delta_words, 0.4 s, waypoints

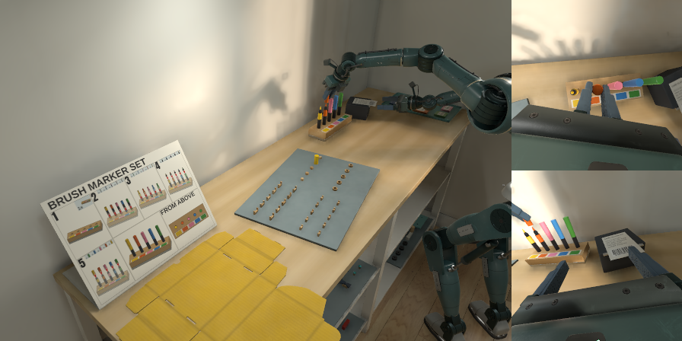R 613 687 1720, -87 18 45, 46 0 89, 110. L 321 612 1616, -27 86 43, 85 0 53, 17. Base. Camera 795, 0 53 85, 100 0 0

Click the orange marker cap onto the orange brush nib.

R right 0 L left 1 down 31 close 17
